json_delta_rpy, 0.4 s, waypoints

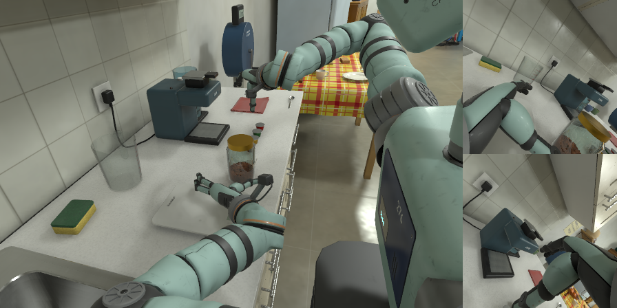R 416 -420 230, 32 -35 -88, 60 -64 48, 81, tips 13 -11 103, 18 89 104, 3 90 105. L 401 -190 111, 11 -98 -17, -99 -11 0, 81, tips 13 31 88, 18 -110 90, 4 -110 91. Camera 219 335 517, 26 -81 -52, -96 -28 -5

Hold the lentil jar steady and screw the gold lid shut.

{"done": true}
